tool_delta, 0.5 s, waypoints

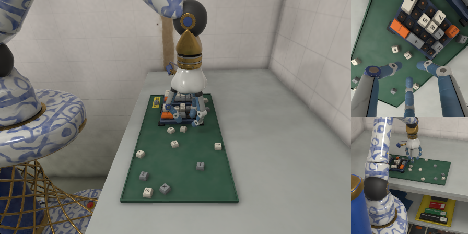R 27 312 481, -1 100 -1, 100 1 8, 37, tips 0 -26 146, 23 13 147, -23 13 147. Base. Camera 372, -2 54 84, 100 3 0

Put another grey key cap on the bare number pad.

R368510508500500500501t500500500i499500500m500500500
